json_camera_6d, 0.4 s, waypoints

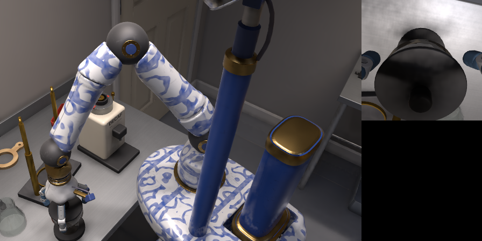R -339 262 1105, -11 73 67, -78 36 -52, 108, tips 0 -62 146, 54 31 147, -54 31 147. Base. Camera 1073, 11 -74 -67
{"arm": {"position": [-0.339, 0.262, 1.105], "rotation": [0.621, 0.581, -0.526, -0.775, 0.359, -0.520], "gripper": 0.108, "thumb": [0.000, -0.062, 0.146], "index": [0.054, 0.031, 0.147], "middle": [-0.054, 0.031, 0.147]}, "base": [0.000, 0.000, 0.000]}

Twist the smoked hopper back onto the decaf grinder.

{"arm": {"position": [-0.339, 0.262, 1.106], "rotation": [0.620, 0.583, -0.525, -0.776, 0.357, -0.520], "gripper": 0.102, "thumb": [0.000, -0.055, 0.146], "index": [0.051, 0.029, 0.147], "middle": [-0.052, 0.030, 0.147]}, "base": [0.000, 0.000, 0.000]}
